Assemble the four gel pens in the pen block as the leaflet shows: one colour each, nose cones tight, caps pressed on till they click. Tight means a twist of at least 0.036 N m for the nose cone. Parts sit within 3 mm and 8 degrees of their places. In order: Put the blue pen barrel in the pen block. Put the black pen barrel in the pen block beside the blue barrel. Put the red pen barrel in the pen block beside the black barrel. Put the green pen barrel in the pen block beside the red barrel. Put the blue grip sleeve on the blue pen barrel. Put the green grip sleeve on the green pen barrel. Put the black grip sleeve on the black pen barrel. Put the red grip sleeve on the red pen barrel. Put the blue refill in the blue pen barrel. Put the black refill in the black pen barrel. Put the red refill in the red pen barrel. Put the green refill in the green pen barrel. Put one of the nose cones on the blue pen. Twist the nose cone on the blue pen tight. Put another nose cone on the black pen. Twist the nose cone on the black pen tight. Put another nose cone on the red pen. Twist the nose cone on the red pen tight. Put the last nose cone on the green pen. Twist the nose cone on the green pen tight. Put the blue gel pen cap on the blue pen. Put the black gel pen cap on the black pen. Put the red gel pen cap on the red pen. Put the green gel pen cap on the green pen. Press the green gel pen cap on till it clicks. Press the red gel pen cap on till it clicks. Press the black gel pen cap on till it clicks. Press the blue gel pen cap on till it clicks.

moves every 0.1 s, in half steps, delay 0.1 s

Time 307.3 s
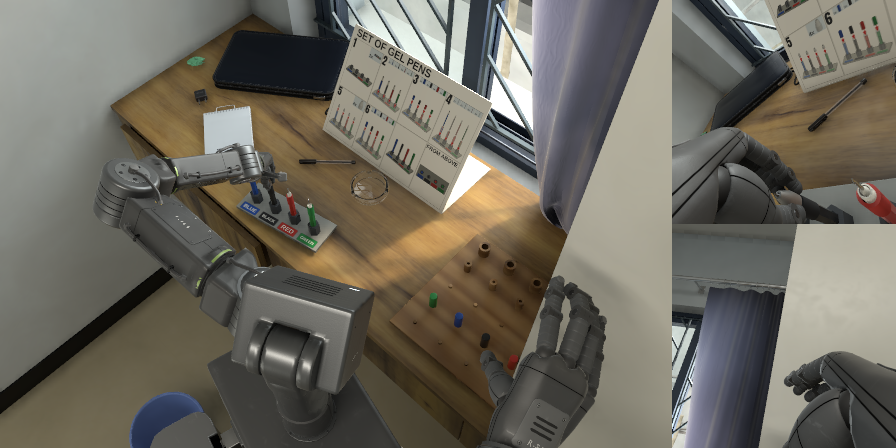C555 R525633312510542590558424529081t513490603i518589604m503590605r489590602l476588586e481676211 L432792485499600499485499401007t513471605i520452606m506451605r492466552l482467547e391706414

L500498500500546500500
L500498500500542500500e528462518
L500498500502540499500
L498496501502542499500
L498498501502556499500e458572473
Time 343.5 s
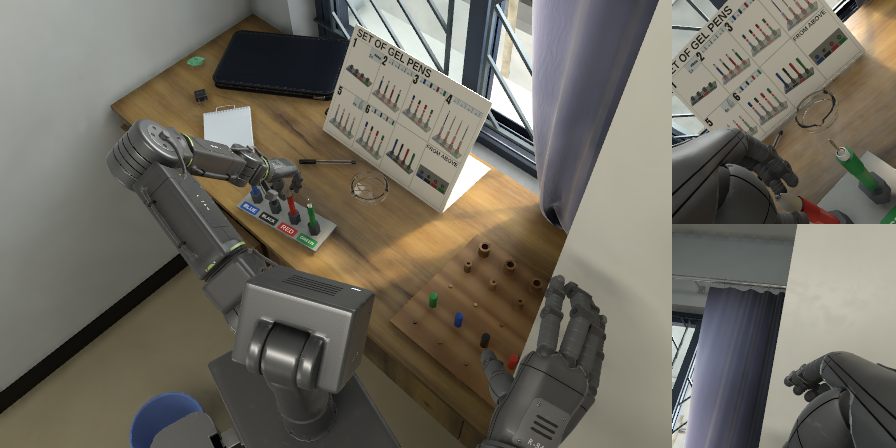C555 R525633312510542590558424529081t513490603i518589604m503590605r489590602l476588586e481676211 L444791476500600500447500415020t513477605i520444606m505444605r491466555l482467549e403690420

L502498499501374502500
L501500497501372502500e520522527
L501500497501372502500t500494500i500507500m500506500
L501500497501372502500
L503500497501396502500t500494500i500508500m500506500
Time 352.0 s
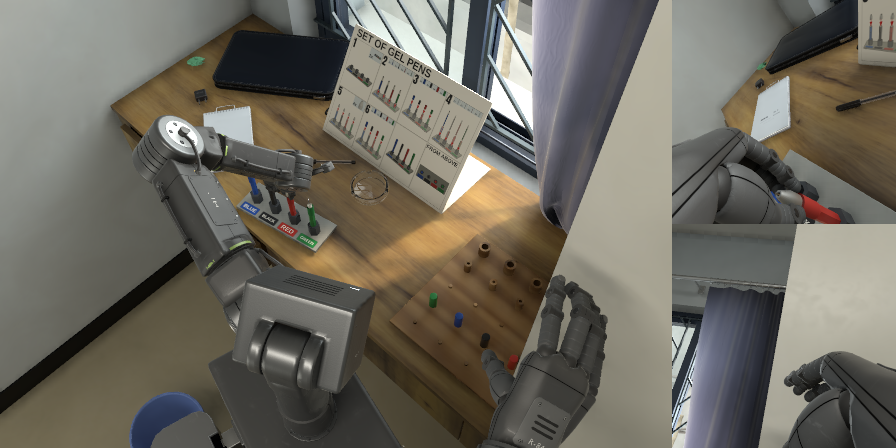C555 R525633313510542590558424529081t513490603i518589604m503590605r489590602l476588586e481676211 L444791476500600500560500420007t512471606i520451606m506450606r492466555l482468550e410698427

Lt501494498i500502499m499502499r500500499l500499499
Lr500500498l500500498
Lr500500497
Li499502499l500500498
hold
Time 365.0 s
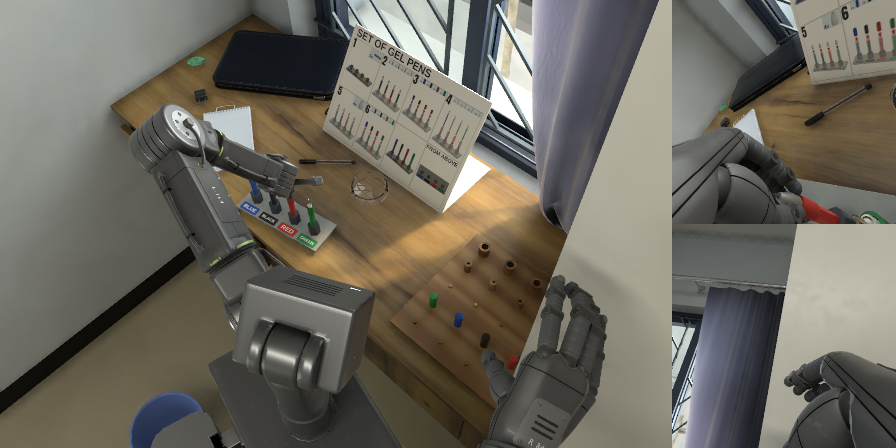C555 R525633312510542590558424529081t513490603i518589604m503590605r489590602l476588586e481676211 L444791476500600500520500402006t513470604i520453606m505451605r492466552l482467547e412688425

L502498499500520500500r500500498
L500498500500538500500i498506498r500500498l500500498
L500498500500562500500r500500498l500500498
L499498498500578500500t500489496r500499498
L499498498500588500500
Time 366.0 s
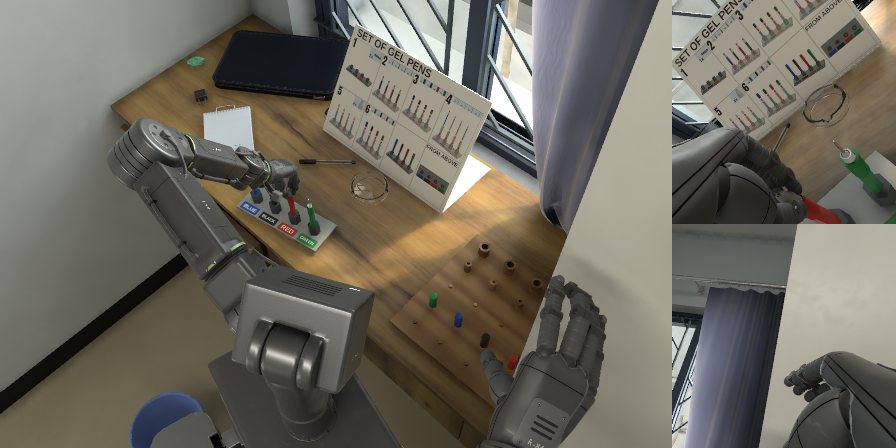C555 R525633312510542590558424529081t513490603i518589604m503590605r489590602l476588586e481676211 L444791477500600500430500429004t516469604i520453605m504453605r492464547l482465543e402692419

L500498500498592501500
L502498499500592500500
L502498499500594500500
L501498497500594500500t494489496i498509497
L503498497498594501500
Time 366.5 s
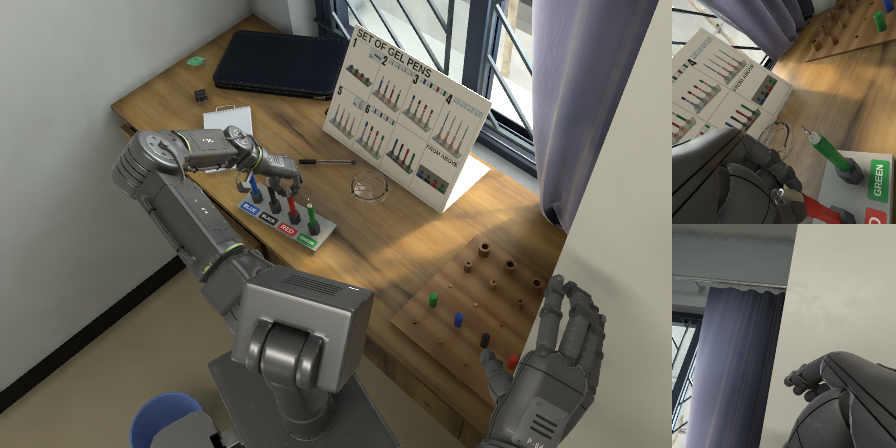C555 R525633313510542590558424529081t513490603i518589604m503590605r489590602l476588586e481676211 L444791477499600501402500482004t515470604i521451606m505454604r492464547l482465543e401699422

L503498497498584501500m500501499
L501498497498556501500
L501498496t502489497i497511496
Lt503492498i497510497m500498501
Lt503493498
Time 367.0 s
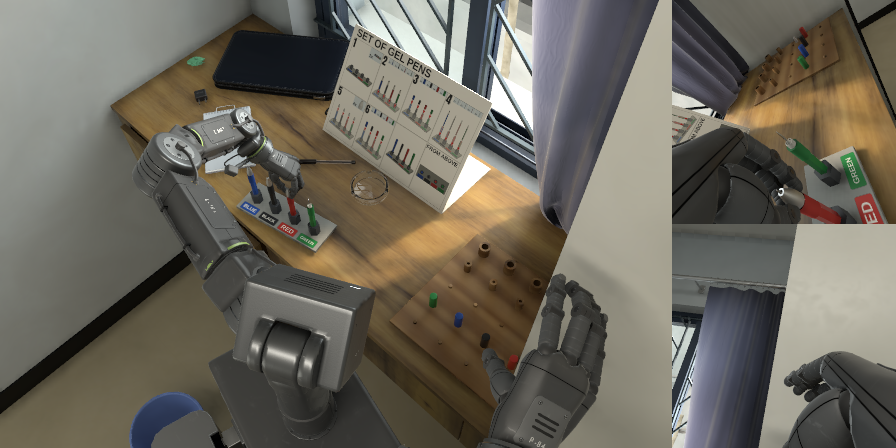C555 R525633313510542590558424529081t513490603i518589604m503590605r489590602l476588586e481676211 L444791477499600500404499527003t510469604i521451606m505455603r492464547l482465543e405707427

Lt504491497i497510496
Li498510496m500500501
Lt502495499i499504499m500501500
Lt500499500i500499500
Lt500501500i500498500m500499499
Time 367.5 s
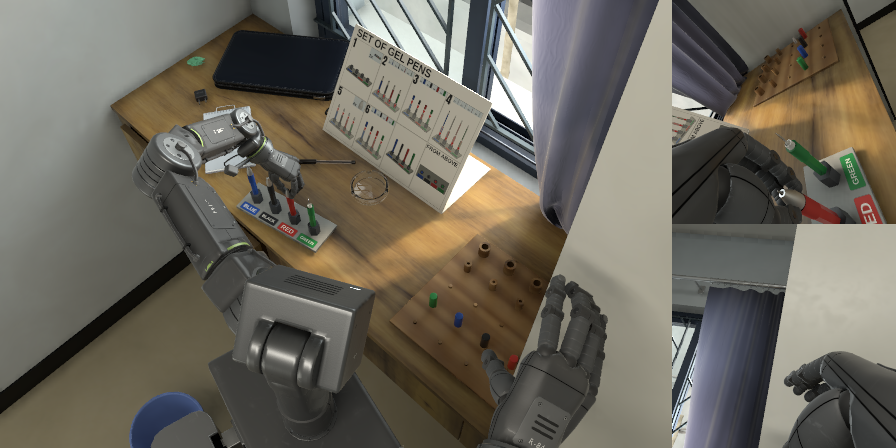C555 R525633312510542590558424529081t513490603i518589604m503590605r489590602l476588586e481676211 L444791477499600500404499527005t510470604i520451606m505454604r492464547l482465543e405707427

Lt500501500i500498500m500498500
Lt500502500i500498500m500497500
Lt500504500i500496500m500496500
Lt501506500i500493500m500493501r500500501l500501503
Lt502505500i500495499m500493501r500502505
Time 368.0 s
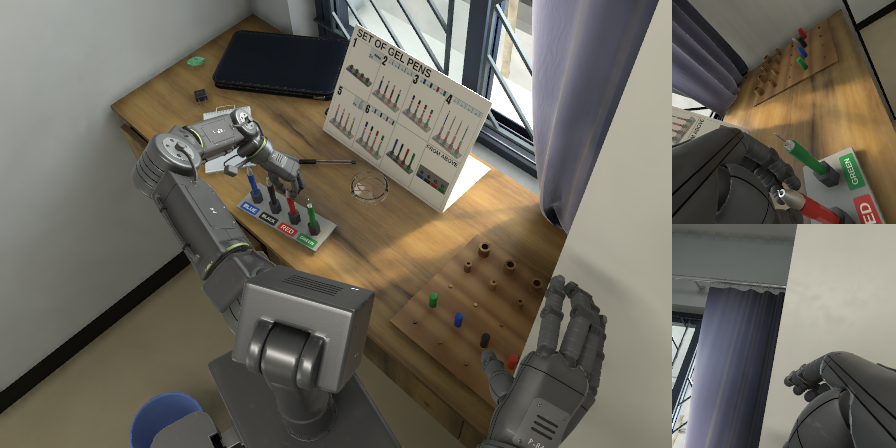C555 R525633312510542590558424529081t513490603i518589604m503590605r489590602l476588586e481676211 L444791477499600500404499527015t510475604i521446606m505449604r492464547l482465543e405707427

Lt502503500r500501504l500502505
Lt502501500l500500503
Li499500500m500499500r500500502l500500502
Ll500500501
Lr500500502l500500501
hold
Lr500500502l501500501
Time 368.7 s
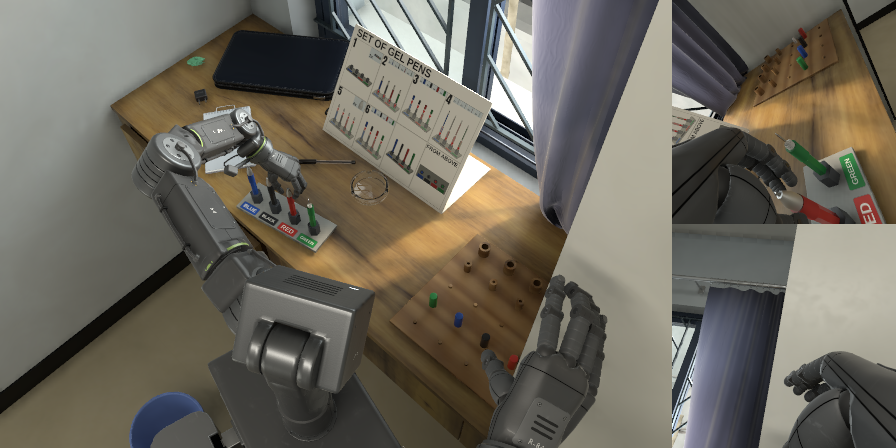C555 R525633312510542590558424529081t513490603i518589604m503590605r489590602l476588586e481676211 L444791477499600500404499527021t512478604i520443605m505444605r492466554l481466549e405707427

Ll501501502
Ll500500501
Ll500500501
hold
hold
L501498497
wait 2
L501480497e489500493
L503460497e484488487
L505440496e483476483
L511432490
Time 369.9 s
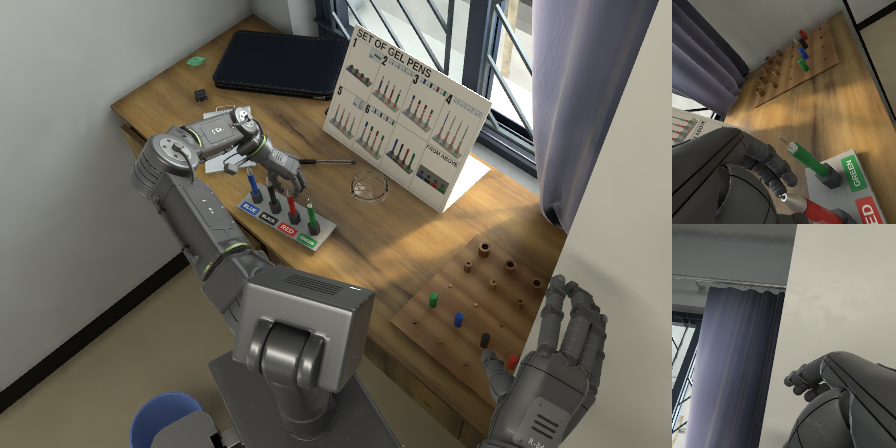C555 R525633313510542590558424529081t513490603i518589604m503590605r489590602l476588586e481676211 L444789477499600500404499527021t512478604i520443605m505444605r492466555l482467550e404706426

L537442472
L563460451
L589484434
L602502422
L610512417
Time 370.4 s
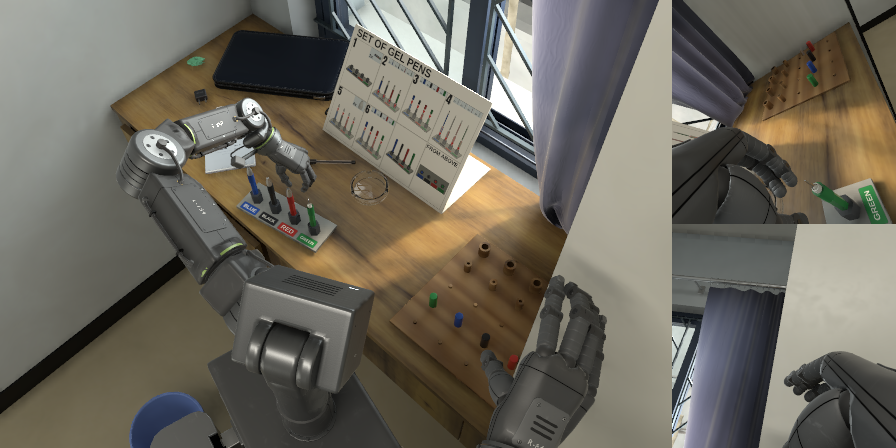C555 R525633312510542590558424529081t513490603i518589604m503590605r489590602l476588586e481676211 L455779469499600500404499527021t512478604i520443605m505444605r492466555l482467550e402698422

L613518414
L613518414
L613520414e525512523
L613520414
L615520413
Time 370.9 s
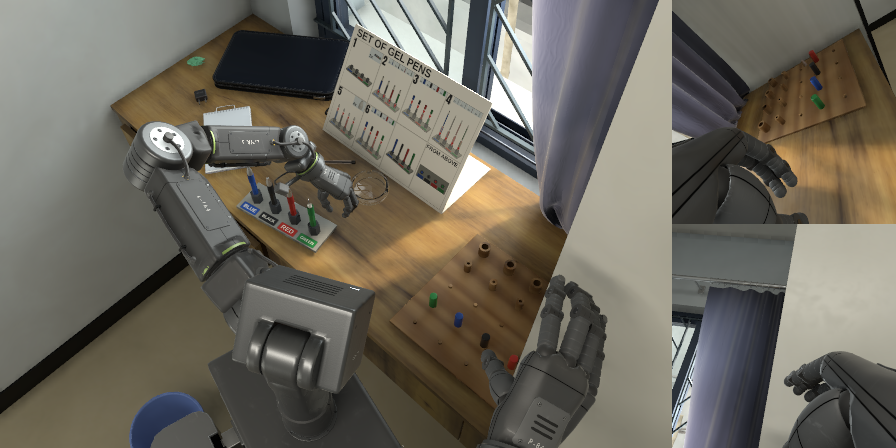C555 R525633312510542590558424529081t513490603i518589604m503590605r489590602l476588586e481676211 L478783452499600500404498527021t512478604i520443605m505444605r492466555l482467550e407698426

L613520414
L613520414499502498500
L613520412
L613520414
L612520416e536688517
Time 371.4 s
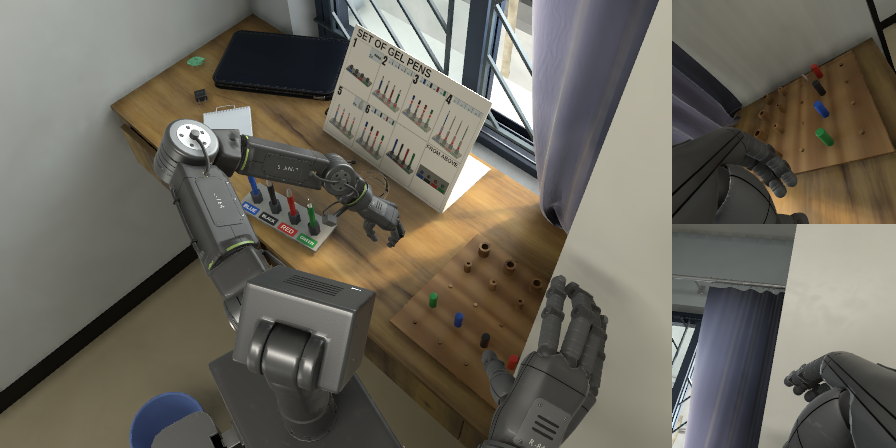C555 R525633312510542590558424529081t513490603i518589604m503590605r489590602l476588586e481676211 L501787434498600500404498528021t512478604i520443605m505444605r492466555l482467550e416712434

L612520421
L615518420e580704486
L616518415501498497500e604710458
L616518415e620704431
L613520414e630680414
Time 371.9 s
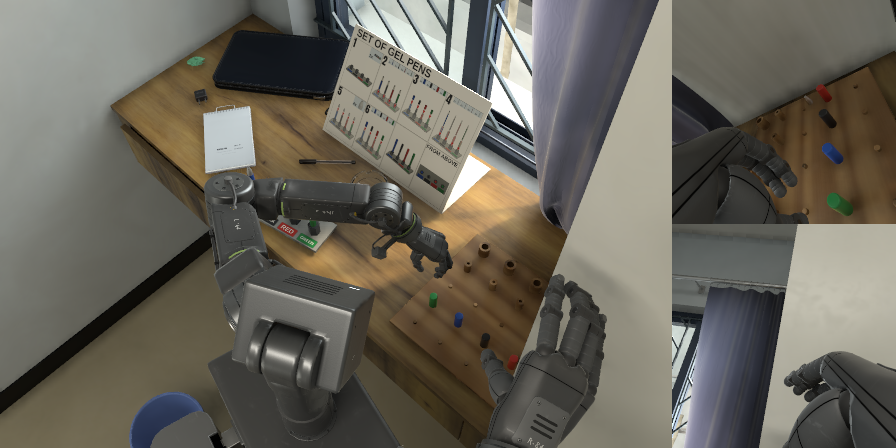C555 R525633313510542590558424529081t513490603i518589604m503590605r489590602l476588586e481676211 L525791417499600500404499528021t512478604i520443605m505444605r492466555l482467550e432755429

L611520415e635640408
L611520413e634602411
L609520413e629572415
L610522415e622552419
L608526416e612534423
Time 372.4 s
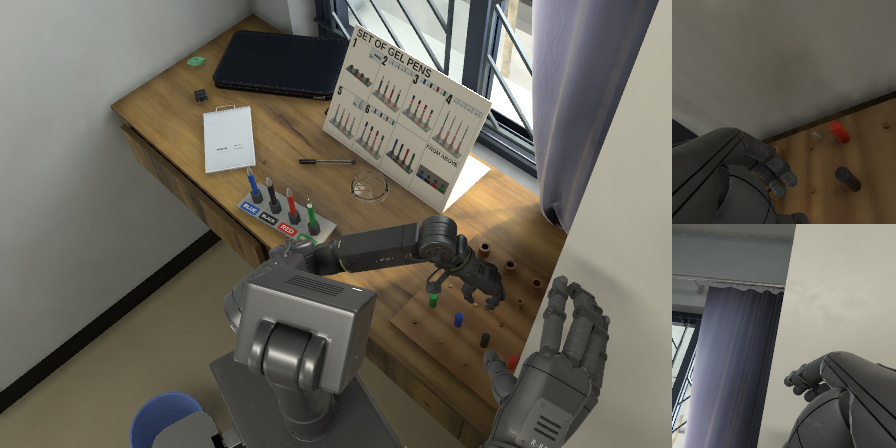C555 R526633312510542590558424529081t513490603i518589604m503590605r489590602l476588586e481676211 L549795399499600500404499527021t512478604i520443605m505444605r492466555l482467550e460778411

L605532419e601522427
L587544430
L567556446
L539558467
L516550486
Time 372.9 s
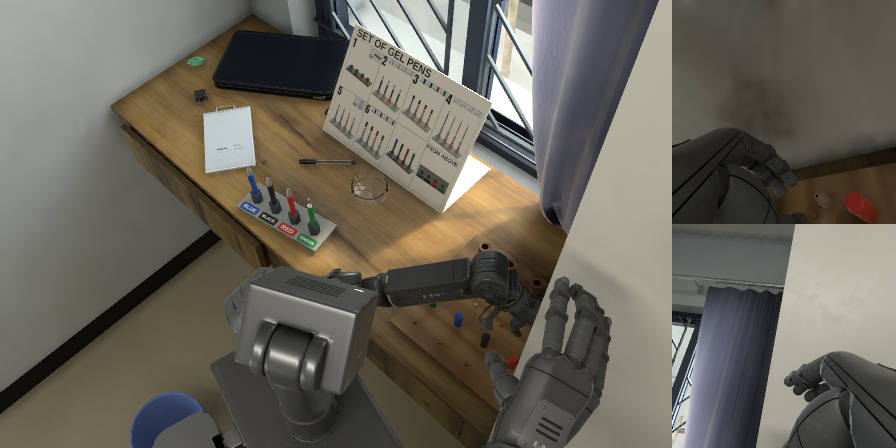C555 R526633312510542590558424529081t513490603i518589604m503590605r489590602l476588586e481676211 L567802385499600500404499527021t512478604i520443605m505444605r492466555l482467550e475780400

L501532497
L496516501
hold
hold
hold
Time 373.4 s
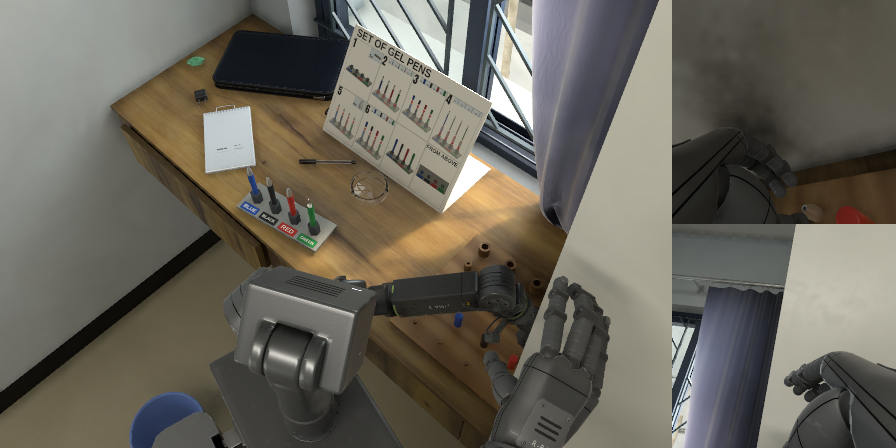C555 R526633312510542590558424529081t513490603i518589604m503590605r489590602l476588586e481676211 L569809384500600500404500527021t512478604i520443605m505444605r492466555l482467550e476782398

hold
hold
hold
L494500502
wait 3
L498510501
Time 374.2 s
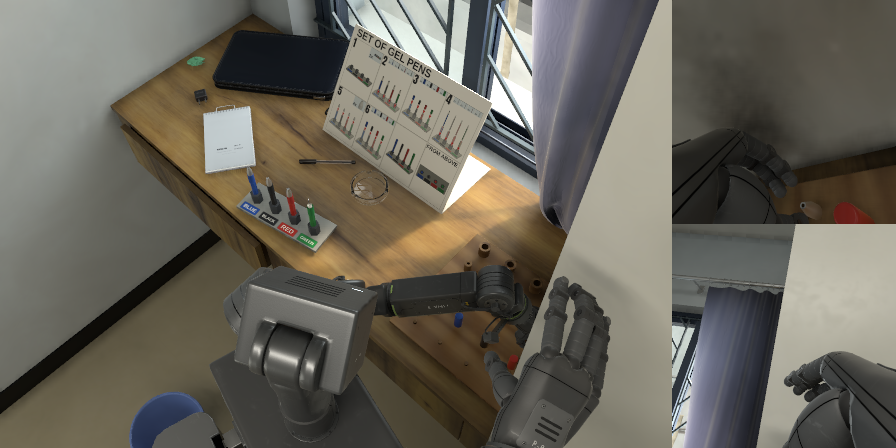C555 R526633312510542590558424529081t513490603i518589604m503590605r489590602l476588586e481676211 L569809384500600500404500527021t512478604i520443605m505444605r492466555l482467550e475782398

L498520501
L498534501
L498538501
L498536501
L497528499
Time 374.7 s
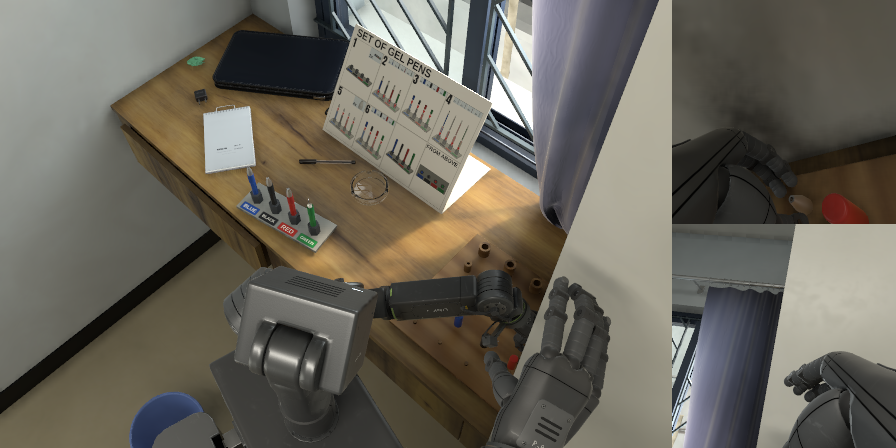C555 R526633312510542590558424529081t513490603i518589604m503590605r489590602l476588586e481676211 L569815384500600500404500527021t512478604i520443605m505444605r492466555l482467550e474783397

L497516499
hold
hold
Lt500497500i500503500m500502500
Lt500495500i500505500m500505500
Li500505500
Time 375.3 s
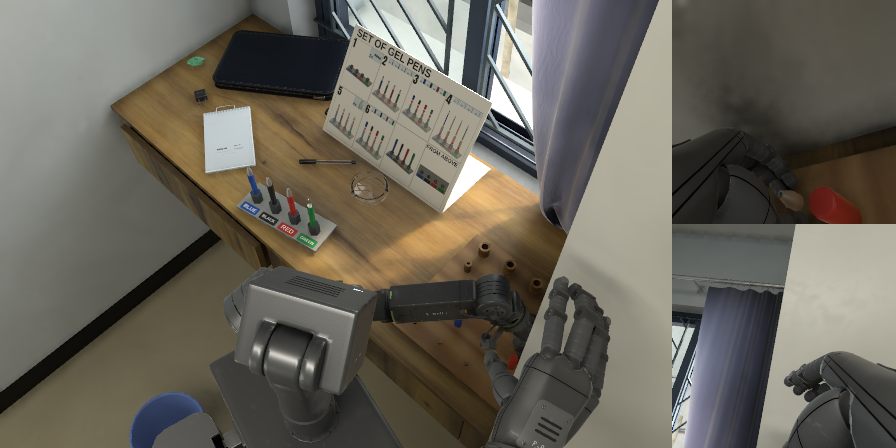C555 R526633312510542590558424529081t513490603i518589604m503590605r489590602l476588586e481676211 L569818384500600500404500527017t512475604i520446605m505446605r492466555l482467550e474783396

Lt500496500i500505500m500505500
Lt500496500i500505500m500505500
Lt500496500i500505500m500505500
Lt501500500i500503500m500501500
Lt500499499i500501499l500500499
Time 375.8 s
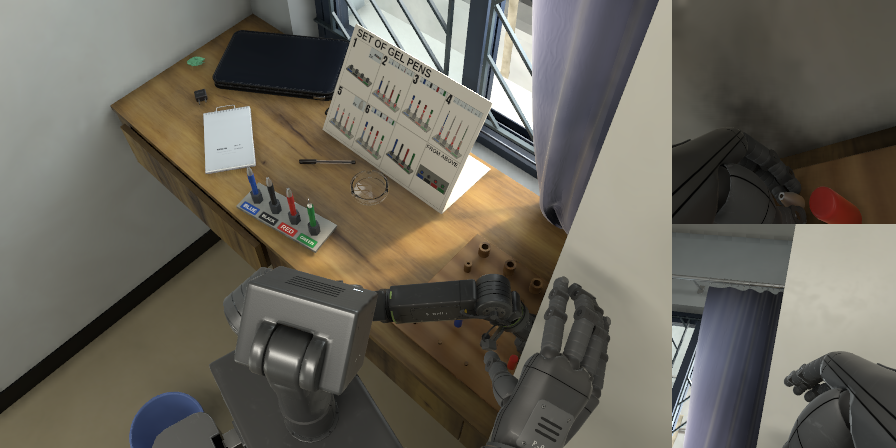C555 R526633312510542590558424529081t513490603i518589604m503590605r489590602l476588586e481676211 L569818384500600500404500527008t512472605i520451606m505452606r492466555l482467550e474783396

hold
Lr500500499
hold
hold
L498486501
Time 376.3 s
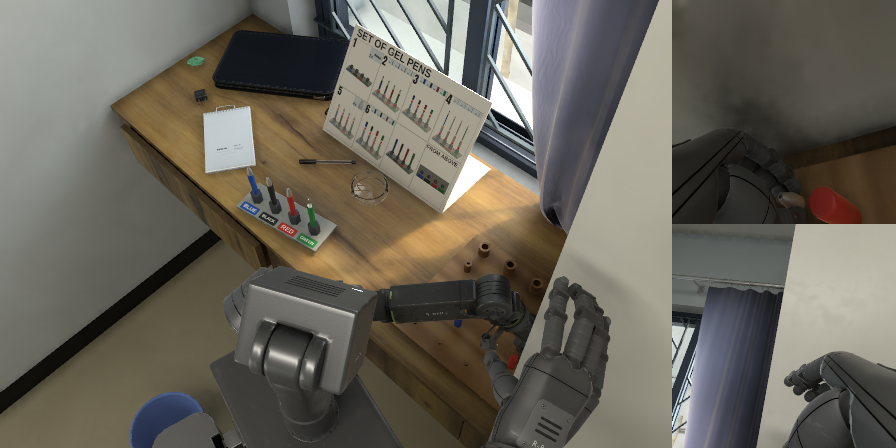C555 R526633312510542590558424529081t513490603i518589604m503590605r489590602l476588586e481676211 L569818384500600500404500527009t512473604i520451605m505451606r492466554l482467549e474783396

L498468501
L498440501
L497418499
L497412499
L498416501
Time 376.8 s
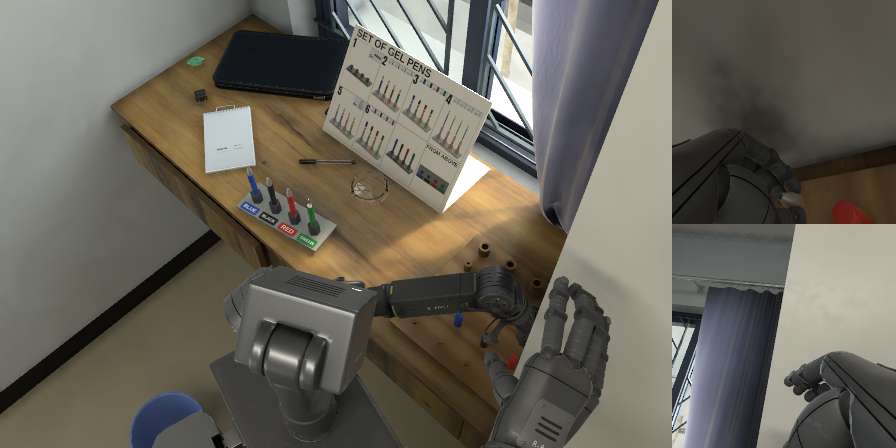C555 R526633312510542590558424529081t513490603i518589604m503590605r489590602l476588586e481676211 L569808384500600500404500527009t512473604i520451605m505451606r492466554l482467549e475782397

L498434501
L498452501t501498500
L497474499
L497486499
hold
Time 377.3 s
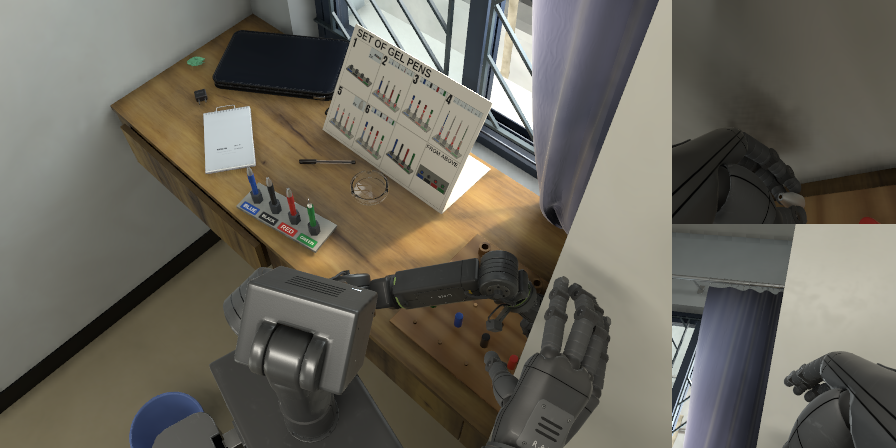C555 R526633312510542590558424529081t513490603i518589604m503590605r489590602l476588586e481676211 L569797384500600500404500527009t513472605i520451605m505451606r492466554l482467549e479779400

hold
hold
L484498510500502500500
L470494522500506500500
L443488542500512500500e448490551
L421482559500520500500e425468587
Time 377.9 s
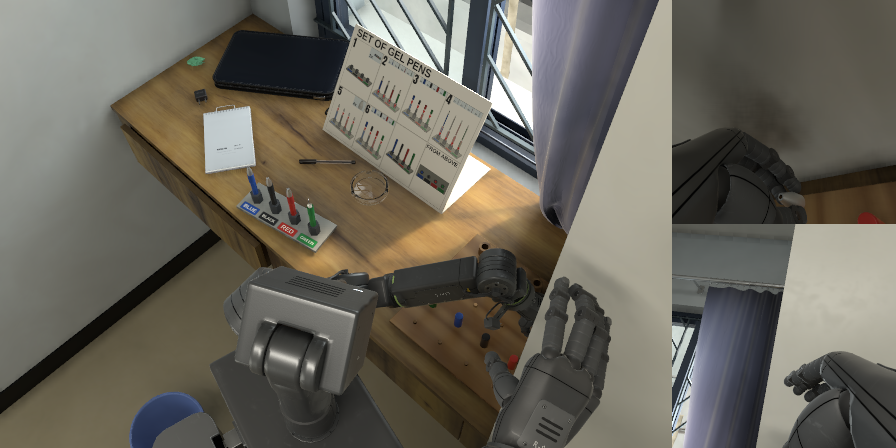C555 R526633312510542590558424529081t513490603i518589604m503590605r489590602l476588586e481676211 L566796386500600500404500529009t513472605i520451605m505451606r492466554l482467549e475779403

L403478572500524500500e406442615
L394474577500526500500e394420624
L392470578498520501500e389414609
L393468575e389424581
L403470567e398438554
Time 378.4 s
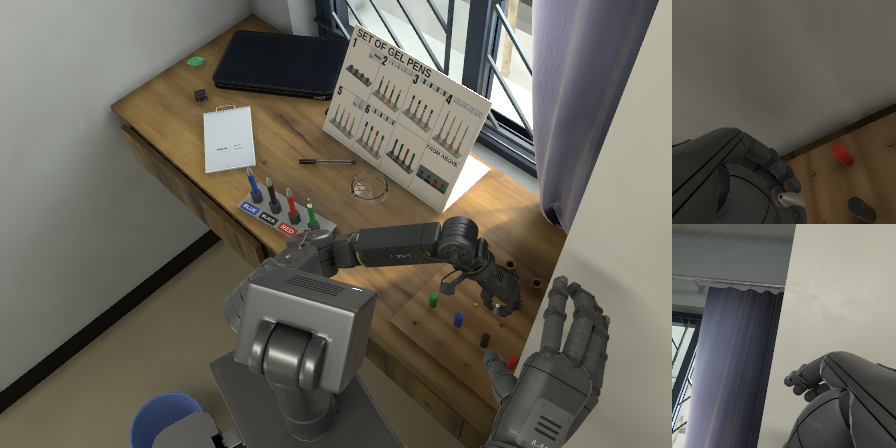C555 R526633312510542590558424529081t513490603i518589604m503590605r489590602l476588586e481676211 L547791401501600501410500543009t513472605i520451605m505451606r492466554l482467549e454765425

L417472558
L437478544
L456484531
L476492515t499499499
L489496506
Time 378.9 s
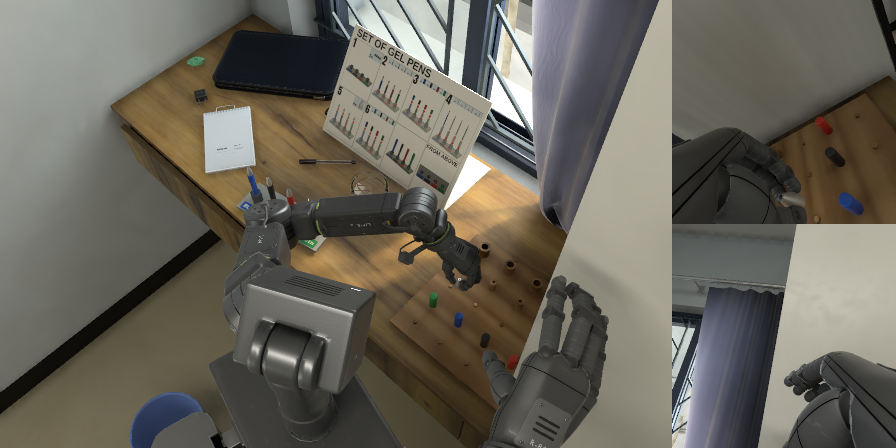C555 R525633312510542590558424529081t513490603i518589604m503590605r489590602l476588586e481676211 L533786411500600500410500544009t513472605i520451605m505451606r492466554l482467549e441758430

hold
Lt500498500
hold
hold
hold
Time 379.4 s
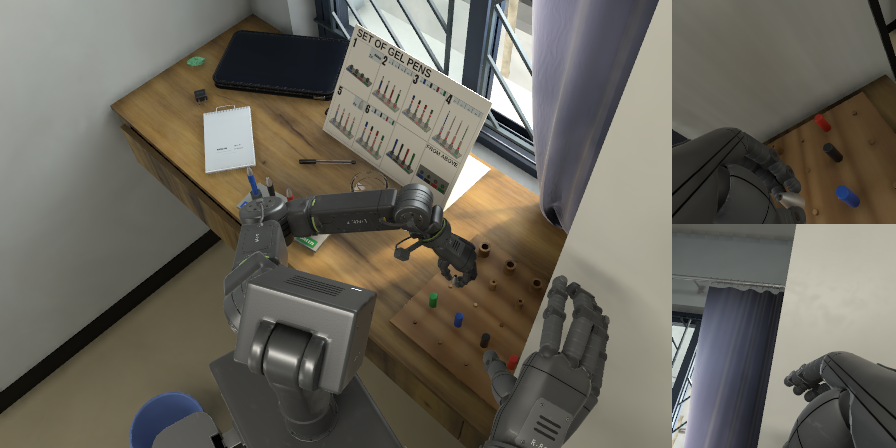C555 R526633312510542590558424529081t513490603i518589604m503590605r489590602l476588586e481676211 L532786412500600500410500544009t512472604i520451605m505451606r492466554l482467549e440757430

Lm500501499
hold
L499500498
hold
hold
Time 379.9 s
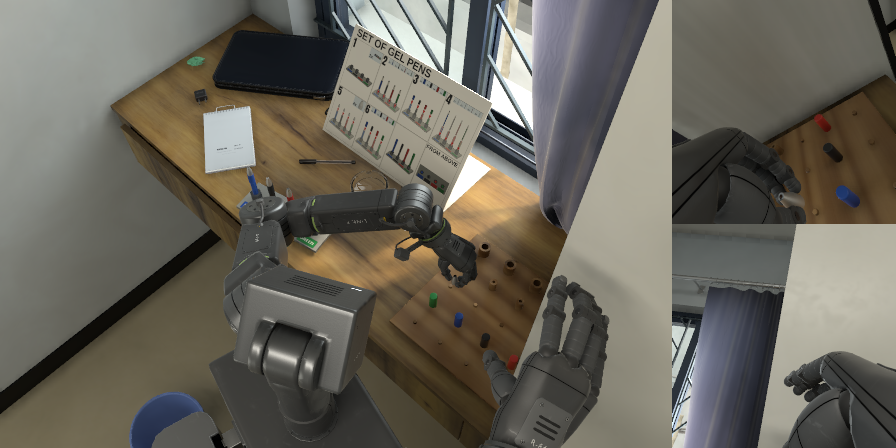C555 R526633312510542590558424529081t513490603i518589604m503590605r489590602l476588586e481676211 L532786412500600500410500544009t512472604i520451605m505451605r492466554l482467549e440757430

hold
L493502498500502500500
L482506498500506500500e482480509
L468512499500510500500e465460515
L452516503500514500500e451440522
L438518506500514500500e441420524
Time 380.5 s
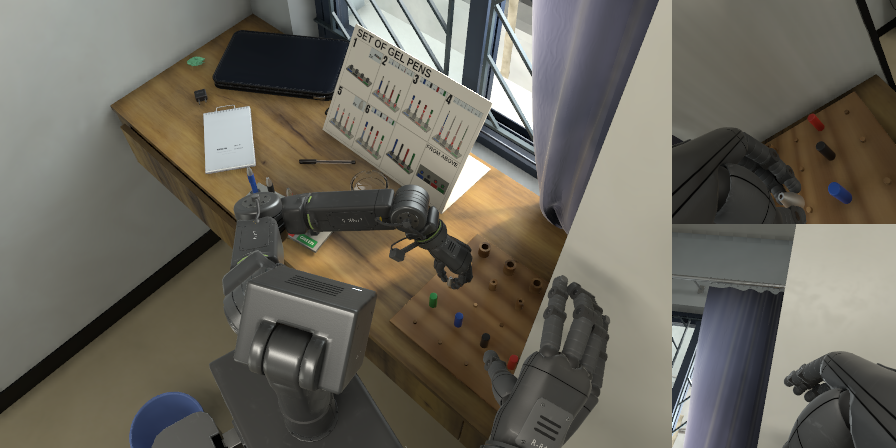C555 R526633312510542590558424529081t513490603i518589604m503590605r489590602l476588586e481676211 L529788412500600500412500547009t512472604i520451605m505451605r492466554l482467549e437755431

L424520513e432400523
L413516523500502500500e426376519
L403510538500492500500e422360509
L395502555500478500500
L386492580498462501500
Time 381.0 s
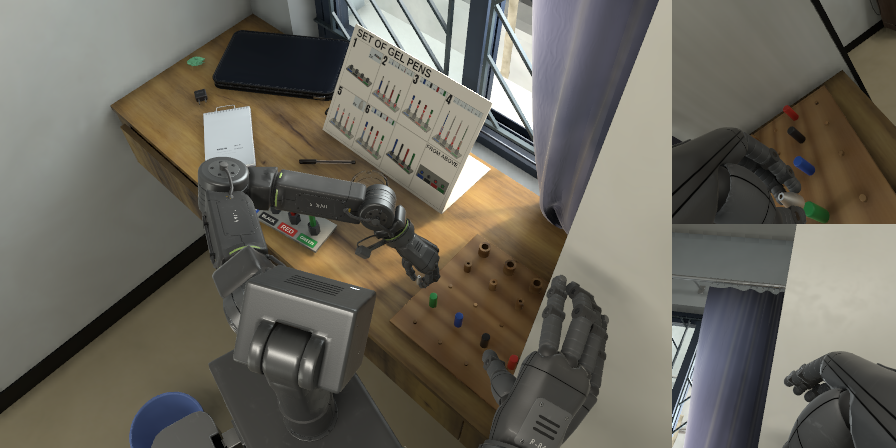C555 R526633312510542590558424529081t513490603i518589604m503590605r489590602l476588586e481676211 L512791416500600500413500550009t512472604i520451605m505451605r492466554l482467549e423733435

L384482602498446501500
L390476613501440502500e460338459
L401472613501440502500e474370458
L408468608503442501500e480398458
L408466608501442502500e478420457
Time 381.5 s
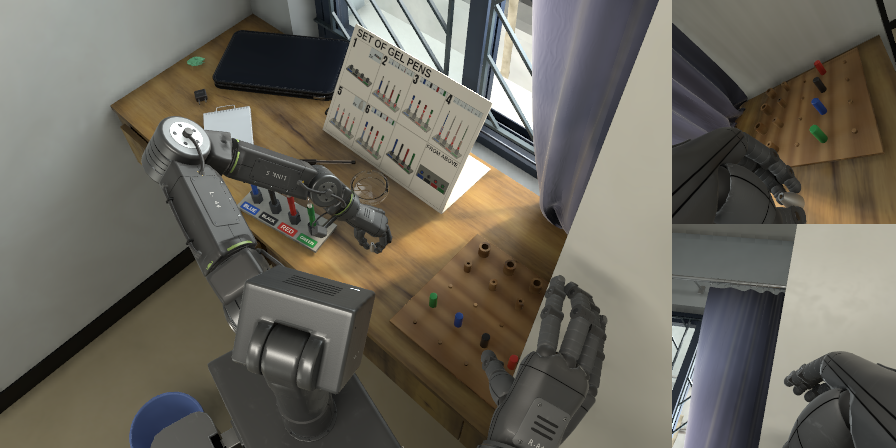C555 R525633312510542590558424529081t513490603i518589604m503590605r489590602l476588586e481676211 L489787437500600499401500515009t512472604i520451605m505451605r492466554l482467549e411700429

L399460609501442502500e475434454
L390456608500442500500e472444453
L388452601500444500500e475448454
L394450588500448500500e480454458
L408454570501456502500e487462464
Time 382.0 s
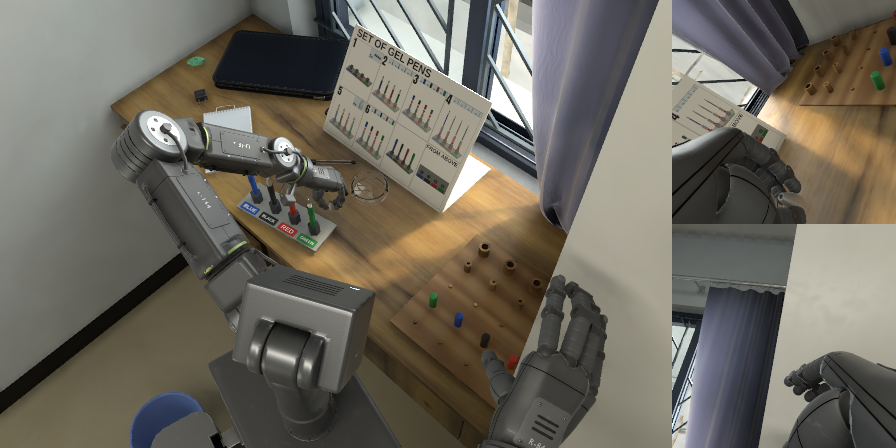C555 R525633312510542590558424529081t513490603i518589604m503590605r489590602l476588586e481676211 L467779460500600500404500473009t512472604i520451605m505451605r492466554l482467549e406686420

L431464549501468502500e493472475
L459478528e499482485
L481490513500492500500e502490493
hold
hold
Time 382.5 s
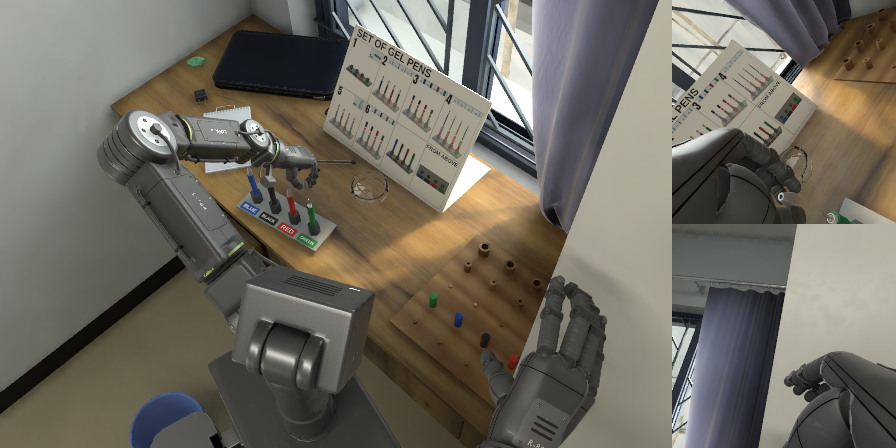C555 R525633312510542590558424529081t513490603i518589604m503590605r489590602l476588586e481676211 L456773468500600499410500456009t512472604i520451605m505451605r492466554l482467549e404680414

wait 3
L503498497
hold
L503498497
hold
hold
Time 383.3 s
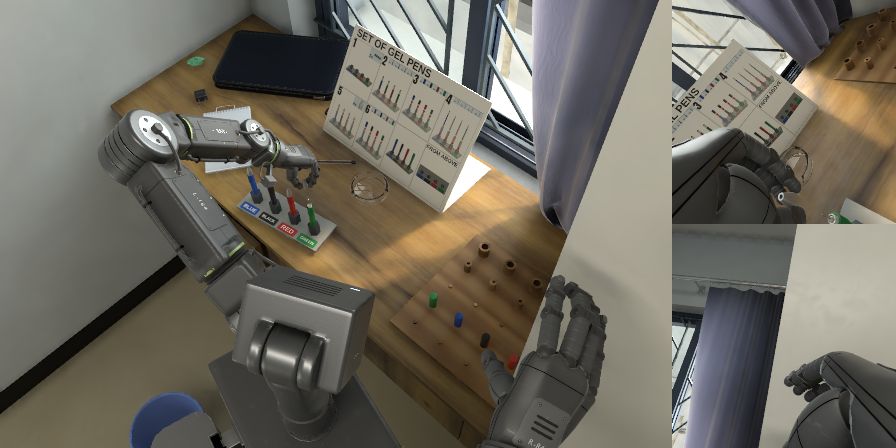C555 R525633312510542590558424529081t513490603i518589604m503590605r489590602l476588586e481676211 L456773468500600500410500456009t512472604i520451605m505451605r492466554l482467549e404680414

hold
L501504497500478500500
L501508497500456500500
L501512497500436500500
L501512497503428501500
L501512497503426501500
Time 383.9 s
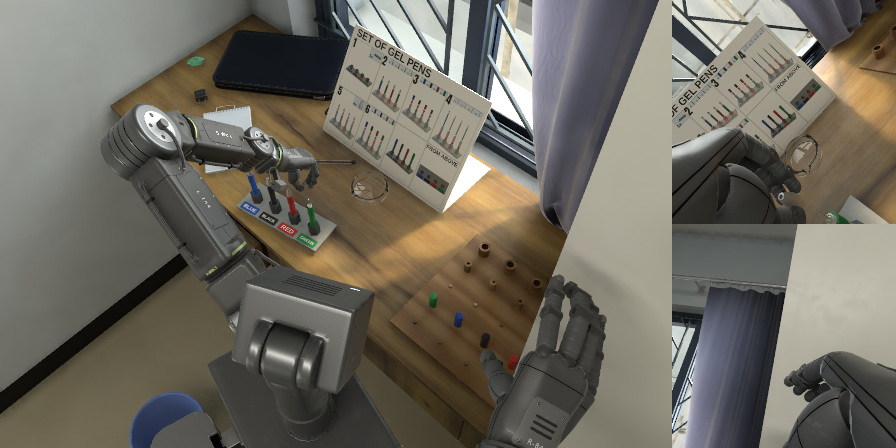C555 R525633312510542590558424529081t513490603i518589604m503590605r489590602l476588586e481676211 L456775468500600500427500432009t512472604i520451605m505451605r492466554l482467549e408676415

L501510497501426502500
L501510497500426500500
L501510497500426500500e561480522
L501512497500426500500e562486524
L501512497500426500500e563492526
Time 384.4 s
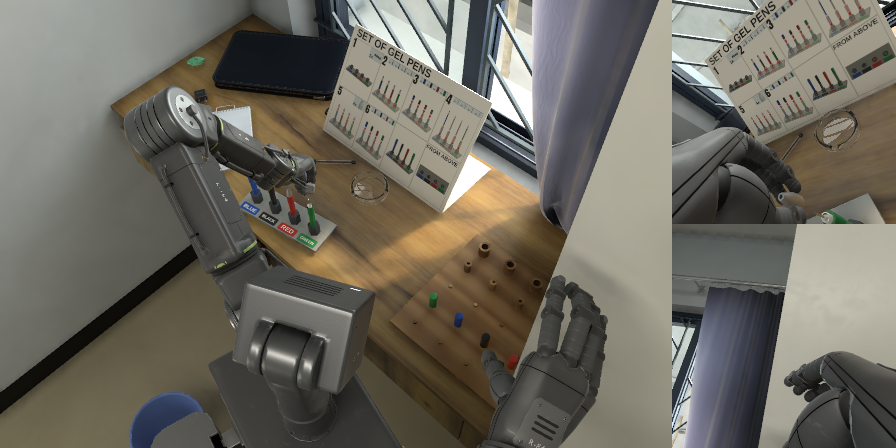C555 R525633312510542590558424529081t513490603i518589604m503590605r489590602l476588586e481676211 L456777468500600500468500405009t512472604i520451605m505451605r492466554l482467549e417671417

L502512499500426500500e558498526
L501510497501426502500e556504524
L499510498501426502500e551508524
L499512498501428502500e545514524
L501512497500434500500e539520524
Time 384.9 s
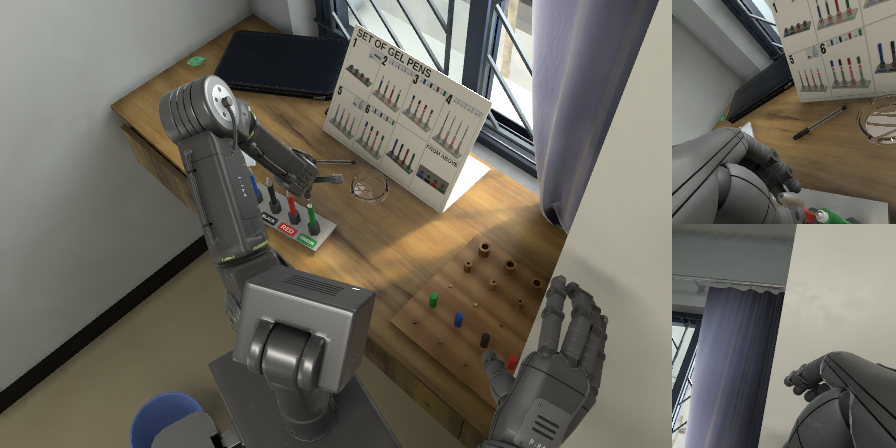C555 R525633312510542590558424529081t513490603i518589604m503590605r489590602l476588586e481676211 L456780468500600500526500404009t512472604i520451605m505451605r492466554l482467549e431672423

L501514497500442500500e530522523
L501510497500462500500
L499506498500480500500
hold
L499498498
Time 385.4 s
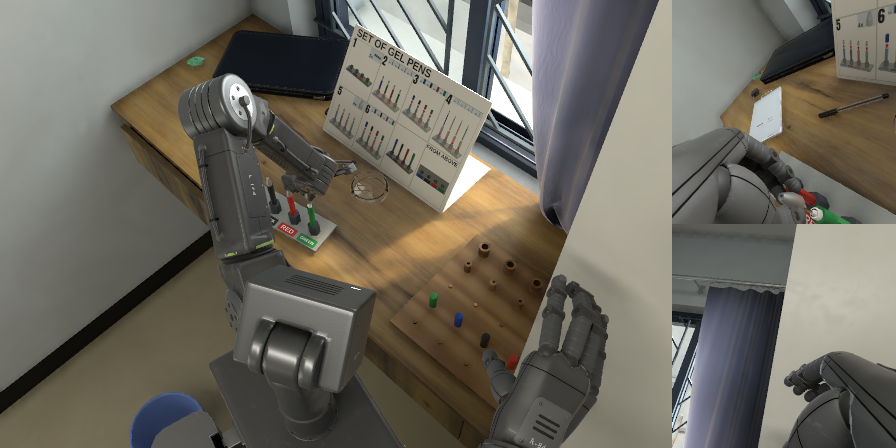C555 R525633312510542590558424529081t513490603i518589604m503590605r489590602l476588586e481676211 L456782468500600500551500414009t512472604i520451605m505451605r492466554l482467549e435674427

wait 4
L500498500
hold
hold
hold
Le479510501
L497498499e446528505
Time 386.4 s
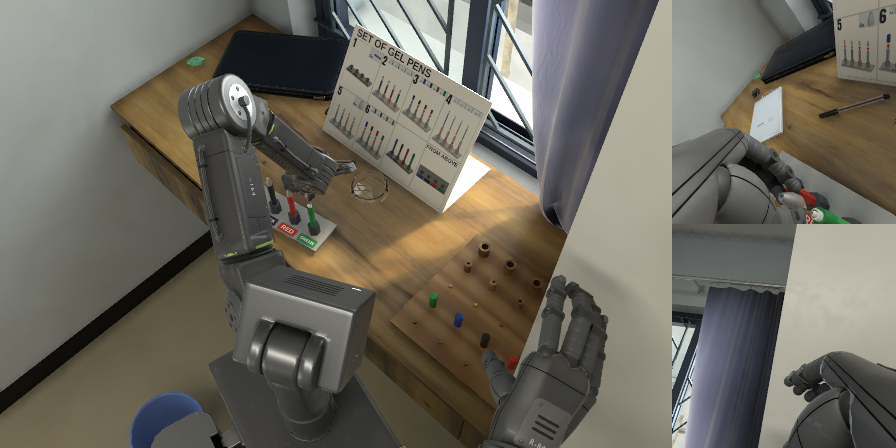C555 R525633312510542590558424529081t513490603i518589604m503590605r489590602l476588586e481676211 L456782468500600500551500414009t512472604i520451605m505451605r492466554l482467549e435674426

Le417548505
Le406562505
Le411570502
Le422572501
Le434572499
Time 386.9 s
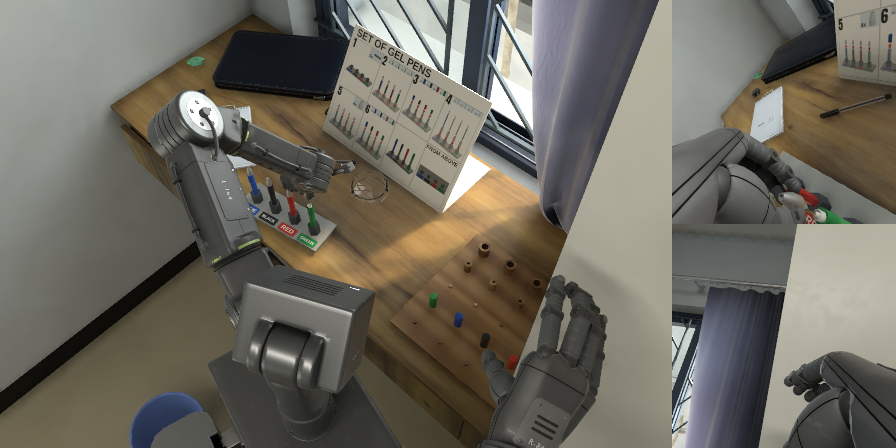C555 R525633312510542590558424529081t513490603i518589604m503590605r489590602l476588586e481676211 L456782468500600500551500414009t512472604i520451605m505451605r492466554l482467549e420683427

Le444570497
Le452566496
Le460562495
Le466556495
Le473550495
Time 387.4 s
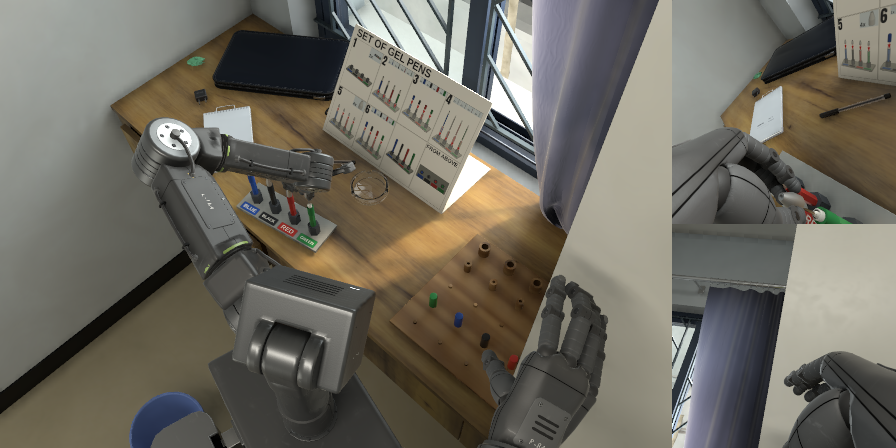C555 R525633312510542590558424529081t513490603i518589604m503590605r489590602l476588586e481676211 L456782468500600500551500414009t512472604i520451605m505451605r492466554l482467549e408697426

hold
L504500499
hold
hold
hold
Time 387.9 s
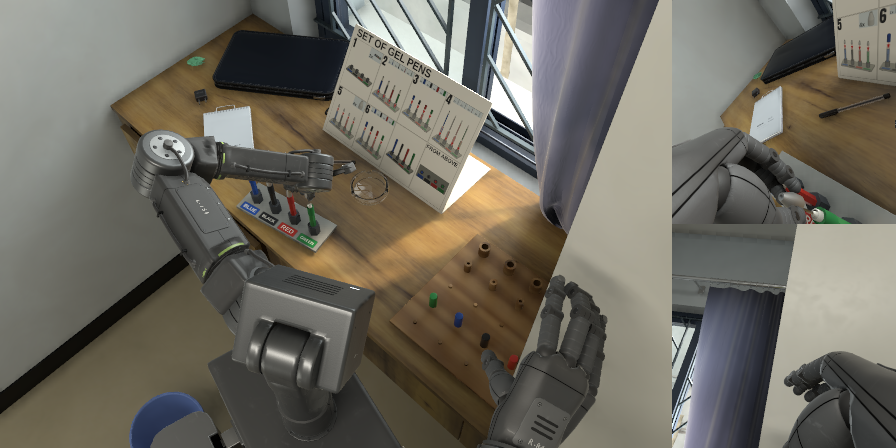C555 R525633312510542590558424529081t513490603i518589604m503590605r489590602l476588586e481676211 L456782468500600500551500414009t512472604i520451605m505451605r492466554l482467549e405703426

hold
L501510496
L500524494
L500532494e512504509
L501534496
L501530497
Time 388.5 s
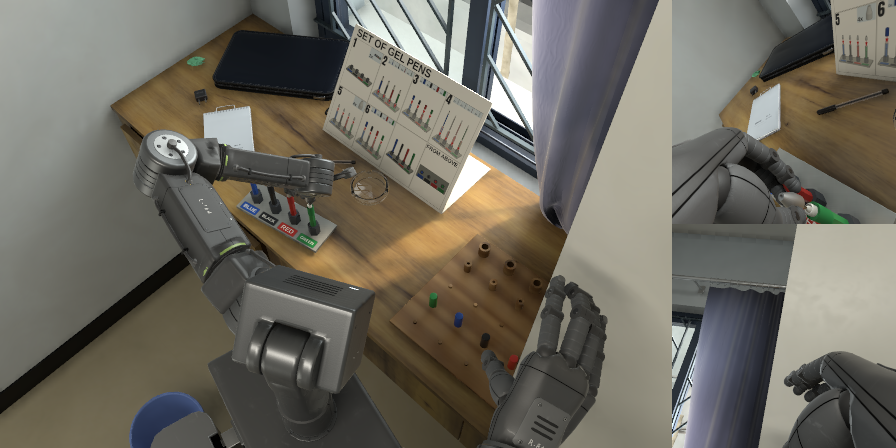C555 R525633312510542590558424529081t513490603i518589604m503590605r489590602l476588586e481676211 L456786468500600500551500414009t512472604i520451605m505451605r492466554l482467549e405704427

L501524497
L499516498
hold
hold
Lt501498500m500500501
